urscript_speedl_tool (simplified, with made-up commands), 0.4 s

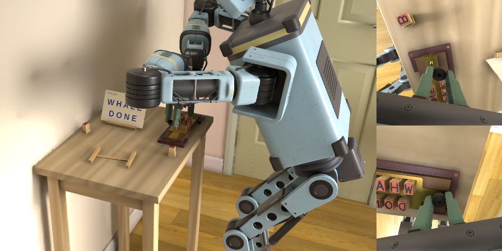R 49 824 1693, 0 100 1, -5 -1 100, 23. L -18 787 1531, -7 100 3, -72 -8 69, 23. Base. Camera 863, 2 46 89, 100 -5 0

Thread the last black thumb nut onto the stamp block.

right: speedl(in_tool([0.000, 0.000, 0.000, 0.00, 0.00, 0.00]), a=5)
right: rq_move(211)
left: speedl(in_tool([-0.021, -0.023, 0.042, 0.11, -0.03, 0.00]), a=5)
left: rq_move(213)
set_base([0.000, 0.000, 0.000])
